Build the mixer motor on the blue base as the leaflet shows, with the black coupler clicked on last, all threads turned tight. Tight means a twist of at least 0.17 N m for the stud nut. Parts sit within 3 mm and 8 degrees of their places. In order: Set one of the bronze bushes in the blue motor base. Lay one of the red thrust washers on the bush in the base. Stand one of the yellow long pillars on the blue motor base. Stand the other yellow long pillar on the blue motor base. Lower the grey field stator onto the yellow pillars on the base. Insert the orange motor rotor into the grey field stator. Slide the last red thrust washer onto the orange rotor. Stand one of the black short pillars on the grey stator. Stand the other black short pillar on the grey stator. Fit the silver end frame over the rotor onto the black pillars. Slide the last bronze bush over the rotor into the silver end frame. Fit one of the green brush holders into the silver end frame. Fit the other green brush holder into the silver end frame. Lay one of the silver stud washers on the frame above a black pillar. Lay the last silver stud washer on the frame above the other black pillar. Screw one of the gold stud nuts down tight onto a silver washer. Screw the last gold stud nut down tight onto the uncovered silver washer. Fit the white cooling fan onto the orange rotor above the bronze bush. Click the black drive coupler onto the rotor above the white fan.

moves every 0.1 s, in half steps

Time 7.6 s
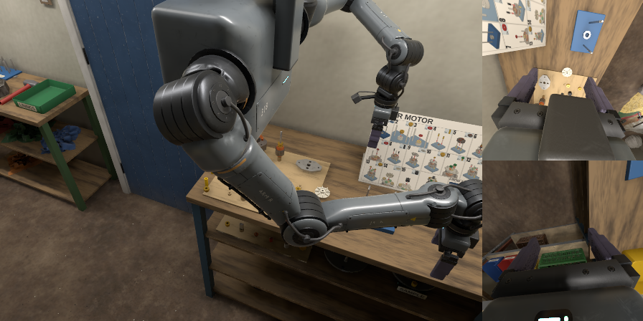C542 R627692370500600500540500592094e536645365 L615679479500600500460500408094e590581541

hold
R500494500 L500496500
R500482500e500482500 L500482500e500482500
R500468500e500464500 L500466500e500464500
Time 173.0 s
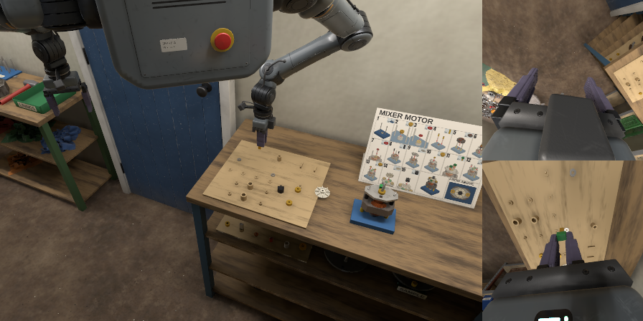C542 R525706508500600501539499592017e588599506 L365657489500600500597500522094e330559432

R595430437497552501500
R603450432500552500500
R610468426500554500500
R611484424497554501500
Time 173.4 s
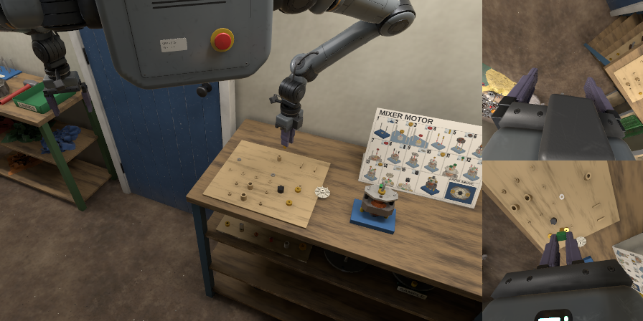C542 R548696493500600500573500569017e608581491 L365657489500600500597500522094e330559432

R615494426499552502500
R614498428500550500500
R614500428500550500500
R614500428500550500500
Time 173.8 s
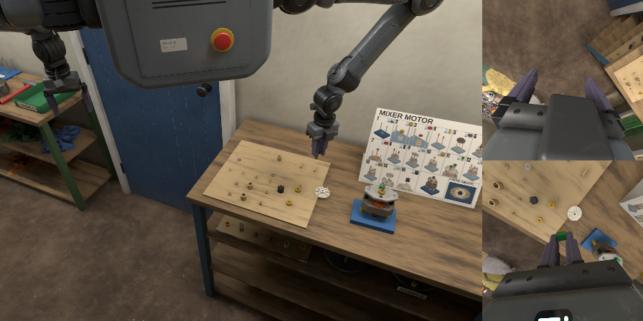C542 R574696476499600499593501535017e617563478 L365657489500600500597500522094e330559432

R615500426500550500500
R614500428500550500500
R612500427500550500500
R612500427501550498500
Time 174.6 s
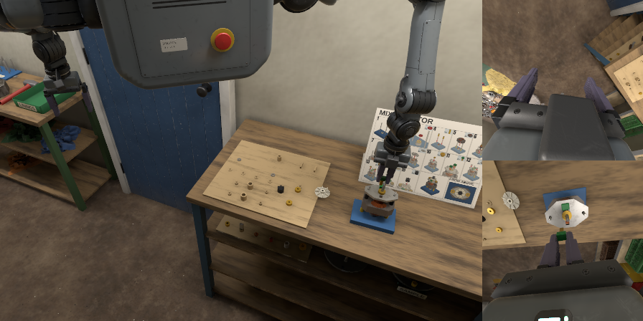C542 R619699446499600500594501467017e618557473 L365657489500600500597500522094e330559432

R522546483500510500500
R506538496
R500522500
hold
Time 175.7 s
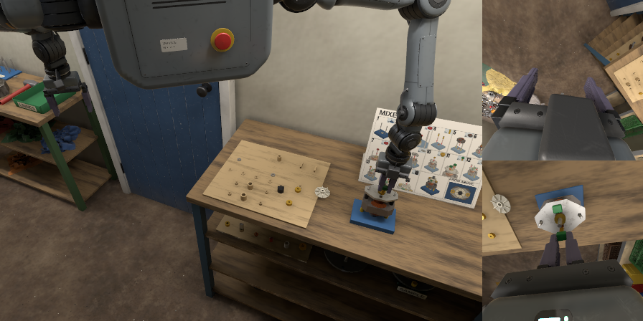C542 R620707445499600500593501464017e617567473 L365657489500600500597500522094e330559432

R498522499
R497522501
R499520502e494526504
R500520500
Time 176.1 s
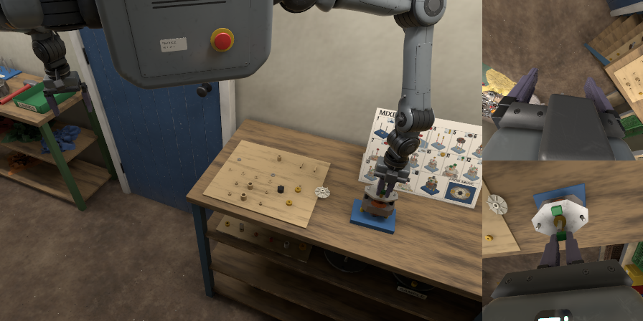C542 R620712445498600500593502463017e616572474 L365657489500600500597500522094e330559432

R500520500
R501518498
R500514500
R500508500
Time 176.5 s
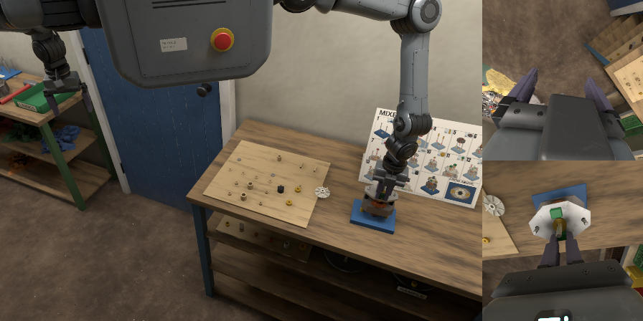C542 R620716445498600500593501463017e615576474 L365657489500600500597500522094e330559432

R500504500
hold
hold
R500502500500500500510
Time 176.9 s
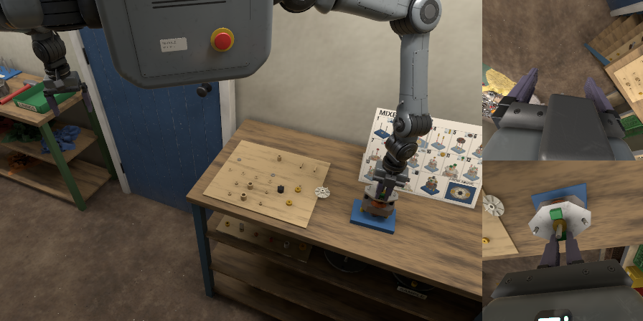C542 R620716445498600500593501463017e615576474 L365657489500600500597500522094e330559432

hold
hold
hold
hold
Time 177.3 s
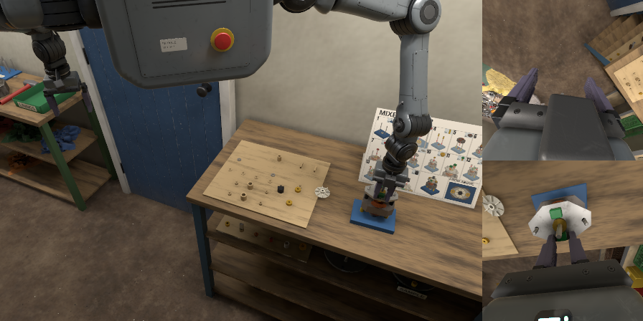C542 R620716445498600500593501463027e615577474 L365657489500600500597500522094e330559432

hold
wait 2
R500484500
R500464500
R498440504
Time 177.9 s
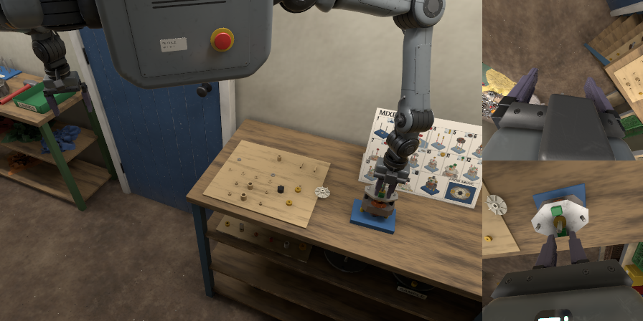C542 R620710445499600500593501463027e616573474 L365657489500600500597500522094e330559432

R488426508500500500504
R466440525
R439466544
R411488563
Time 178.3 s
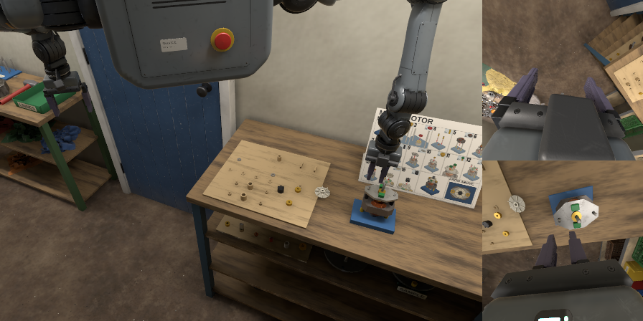C542 R610699453499600500593501463029e618558474 L365657489500600500597500522094e330559432

R396498574500502500500
R390500578
R392500579500502500500
R393500577
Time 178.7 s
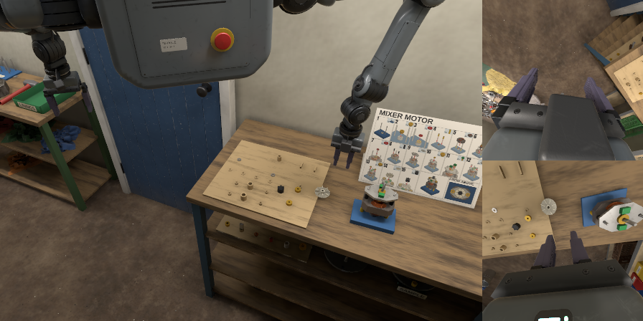C542 R586699470499600500592501462031e618558475 L365657489500600500597500522094e330559432

R390502578
R390506578500502500500
R392510579
R394522575e465576555
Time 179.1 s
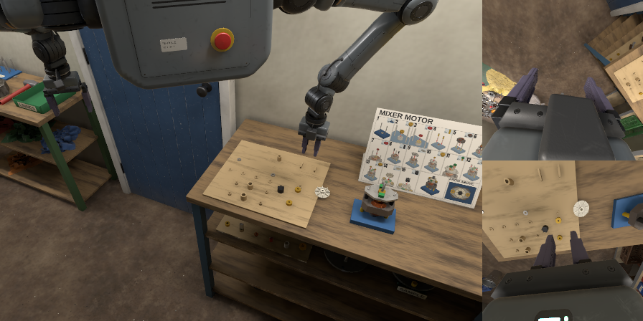C542 R562701488499600500592501461031e615570482 L365657489500600500597500522094e330559432

R397536572499502497500
R405556569
R415576560
R431596547
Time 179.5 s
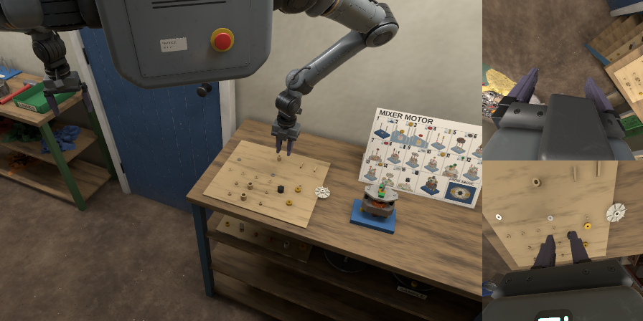C542 R542715503500600500592500460031e601591495 L365657489500600500597500522094e330559432

R448608537
R468608521500502500500
R485598511
R496572505
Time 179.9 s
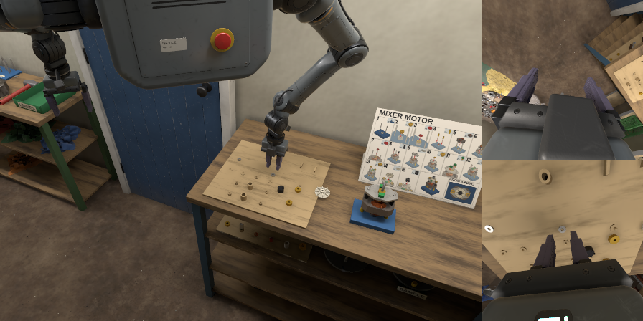C542 R535738507500600499591500459031e585608499 L365657489500600500597500522094e330559432

R500544500
R502518501
R503504499
hold
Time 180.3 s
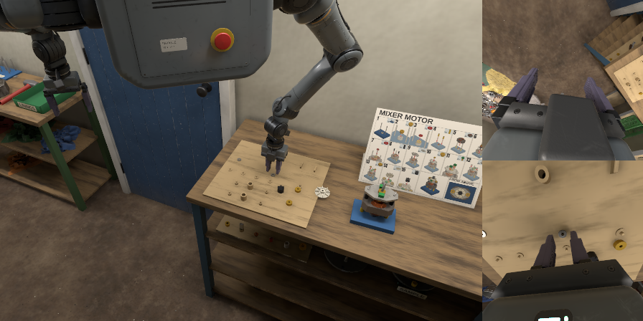C542 R535742507500600500591500459031e581611498 L365657489500600500597500522094e330559432

hold
R500500500
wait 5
R499512502
R499526502
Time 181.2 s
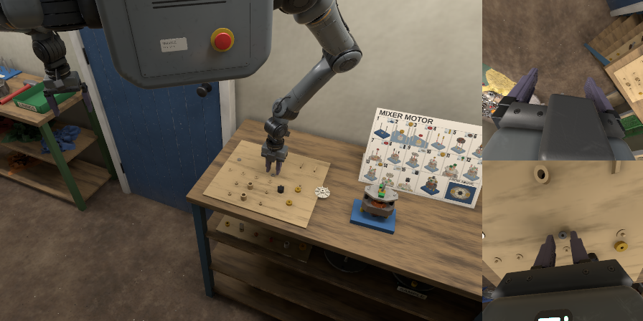C542 R535744507500600500591500459031e580612498 L365657489500600500597500522094e330559432

R498528499
R501522498500502500481
R502512501
R499504502502498501500
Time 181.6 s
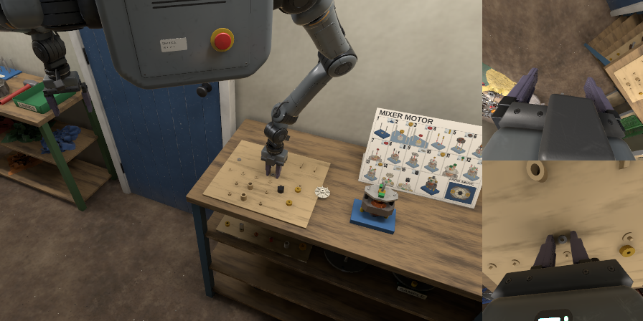C542 R535748507500600500591500459031e577615497 L365657489500600500597500522094e330559432

hold
hold
hold
hold
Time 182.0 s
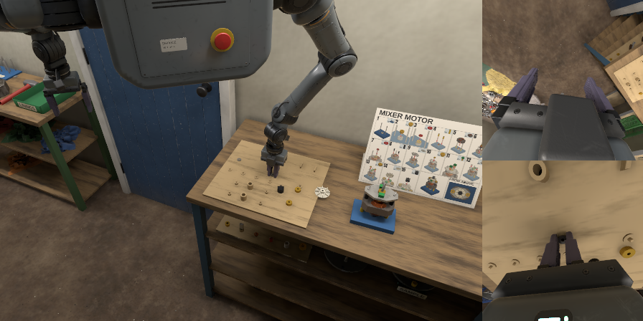C542 R535748507500600500592500460016e577615497 L365657489500600500597500522094e330559432

hold
R500500500500500500495
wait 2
R500484500
R503464499
R516438493
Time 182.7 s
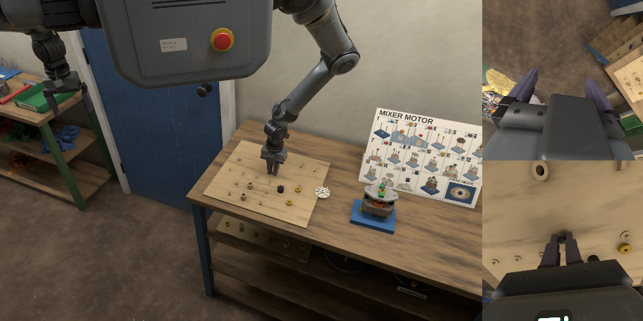C542 R535744507500600500592500460016e580613497 L365657489500600500597500522094e330559432

R529416482e566440503
R554406464498502499500
R574408450498504499500
R587414441500506500500
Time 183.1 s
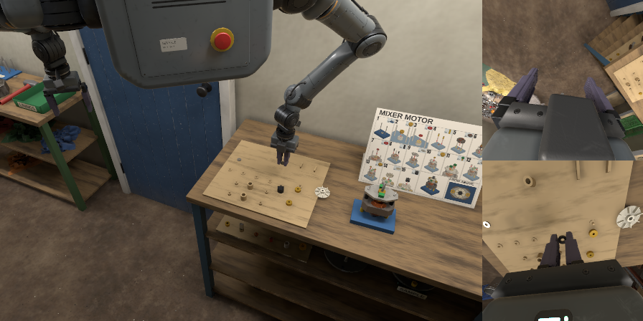C542 R546724500500600500591500458016e597597495 L365657489500600500597500522094e330559432

R590422438
R596430435500504500500
R601440433499506502500
R604452430499506502500
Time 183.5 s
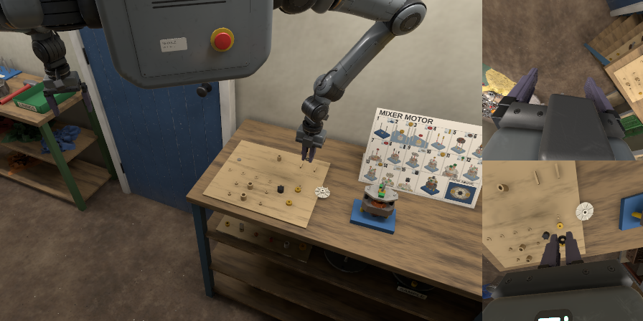C542 R567708486500600500589500455016e613576484 L365657489500600500597500522094e330559432

R607460429500504500500
R607470429500504500500
R609482428500506500500
R610490426500506500500
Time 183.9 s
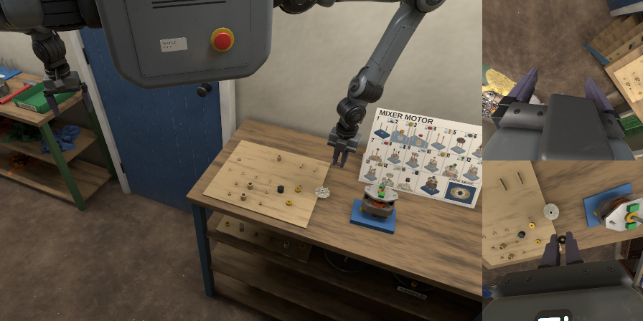C542 R591702470500600500587500451016e618560476 L365657489500600500597500522094e330559432

R607498429500504500500
R591514440500504500500
R566528456
R536534476
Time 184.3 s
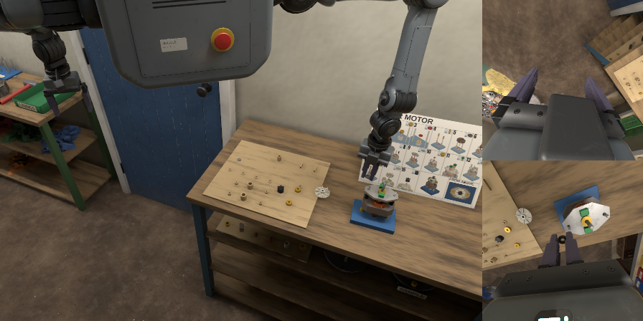C542 R611704456499600500586501449016e618561474 L365657489500600500597500522094e330559432

R515532491
R503520497
hold
hold
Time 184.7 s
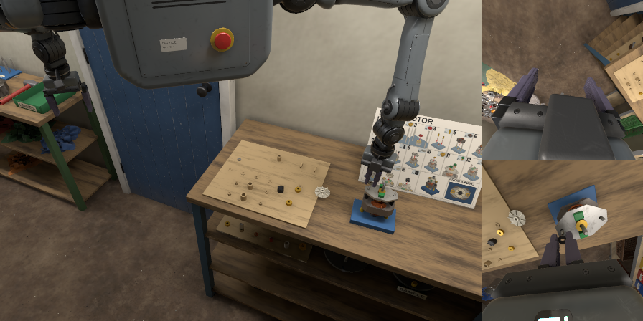C542 R613709455500600500586500449016e617566475 L365657489500600500597500522094e330559432

hold
hold
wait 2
R501510503
R503522503
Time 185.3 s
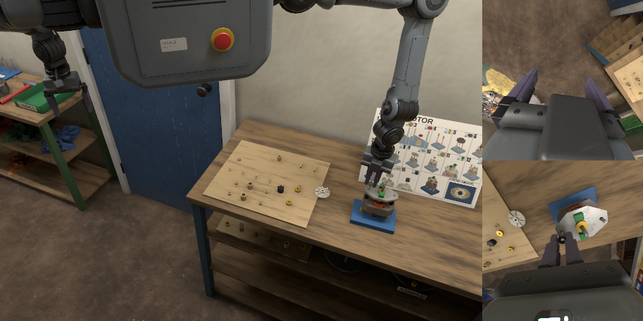C542 R613710456500600500586500449016e617567475 L365657489500600500597500522094e330559432

R501524503
R500520500
R500520500
R500520500
